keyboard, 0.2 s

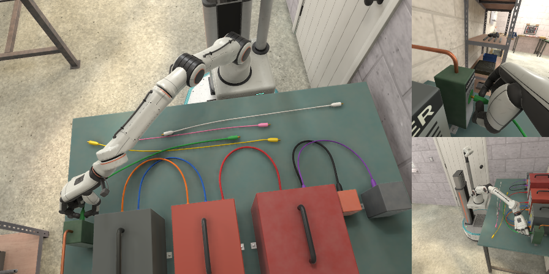R -532 1118 179, -11 84 -54, -98 -17 -7, 2, tips 24 48 154, 26 80 157, 9 64 89, -14 61 79, -31 59 72. Base. Camera 2021, -7 92 40, 100 7 0

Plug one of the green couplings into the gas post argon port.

> d1 r3 s2 x2 thumb 1 3 -1 index 0 -2 -1
